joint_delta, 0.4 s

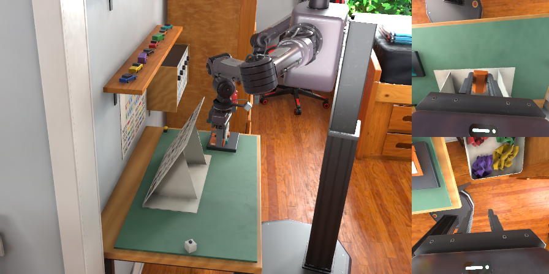R joints 91 80 -123 125 -63 -18 -59, 304 -319 140, 0 0 -100, 18 -98 0, 36. L joints 81 81 -98 135 -79 -13 -33, 299 291 206, 0 1 -100, -7 100 1, 31. Torso joints 761. Base. Camera -101 1712 954, 27 -85 -45, -94 -32 4

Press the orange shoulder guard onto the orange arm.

R501502499501500500499500 L676218358471541568552495 B500500500
